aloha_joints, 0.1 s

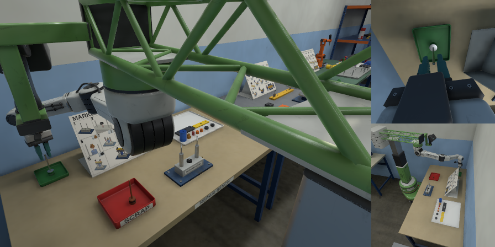R joints 5 85 -103 62 92 -76 46, 957 222 914, 0 0 -100, 20 -98 0, 22. Torso joints 461. Base. Camera -73 174 1484, 73 -52 -45, -58 -81 0
[0.082, 1.476, -1.801, 1.079, 1.600, -1.323, 0.799, 0.23, 0.461, 0.000, 0.000, 0.000]

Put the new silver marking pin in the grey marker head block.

[0.082, 1.476, -1.801, 1.079, 1.600, -1.323, 0.799, 0.00, 0.461, 0.000, 0.000, 0.000]
